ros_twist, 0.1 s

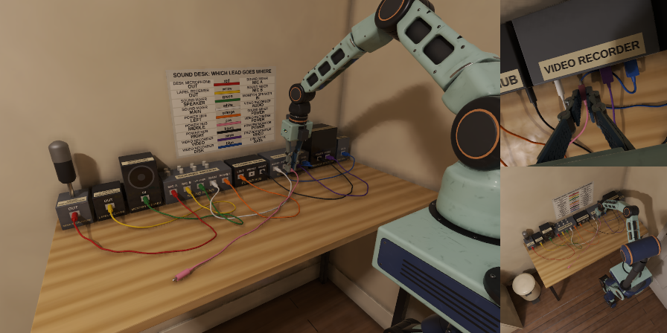R 654 -69 58, 17 0 -99, 1 -100 0, 12. Base. Camera -136 512 437, 83 -43 -36, -46 -89 -2

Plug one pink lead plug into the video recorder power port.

twist: {linear: {x: 0.019, y: -0.012, z: -0.006}, angular: {x: 0.00, y: 0.00, z: 0.05}}
gripper: {position: 0.000}
cmd_vel: {linear: {x: 0.000, y: 0.000}, angular: {z: 0.00}}
